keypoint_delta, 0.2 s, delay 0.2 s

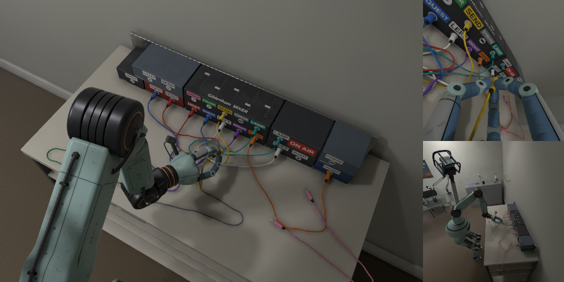R 28 927 512, 79 26 56, 60 -49 -63, 6, tips 0 -12 145, 9 5 144, -9 6 145. Base. Camera 1046, 1 86 52, 100 -2 0

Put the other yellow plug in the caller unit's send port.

R483500514431510554469492549t500524484i471484475m530480473 B500500500
